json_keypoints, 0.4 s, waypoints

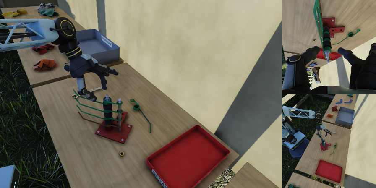R 584 305 233, 39 -25 -89, 67 74 9, 58, tips 0 -42 175, 30 125 157, 0 39 178, -30 125 157. Base. Camera 535 -294 716, 30 71 -64, 94 -33 9
{"arm": {"points": [536.6, 334.8, 339.3, 557.6, 276.8, 229.4, 609.7, 333.8, 236.5], "thumb": [0.0, -41.5, 175.5], "index": [30.3, 124.6, 156.9], "middle": [0.0, 39.4, 178.0], "ring": [-30.3, 124.7, 156.9]}, "base": [0.0, 0.0, 0.000]}

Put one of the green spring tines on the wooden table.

{"arm": {"points": [557.9, 302.1, 319.3, 585.6, 243.3, 211.1, 633.2, 304.9, 218.0], "thumb": [0.0, -41.8, 175.5], "index": [30.3, 124.6, 156.8], "middle": [0.0, 39.5, 178.0], "ring": [-30.3, 124.5, 157.0]}}
